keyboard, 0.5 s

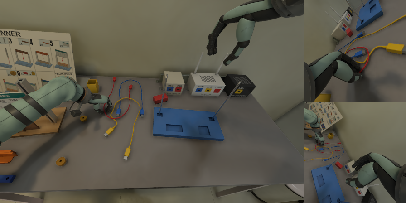R 164 126 270, 0 100 0, -40 -1 92, 34, tips 12 16 104, 18 62 106, 3 63 105. L -183 472 358, 0 100 1, -81 0 -59, 12, tips 13 -27 104, 17 -52 105, 4 -52 105. Base. Camera 1248, 6 73 68, 100 -8 0

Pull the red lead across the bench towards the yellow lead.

L> f3
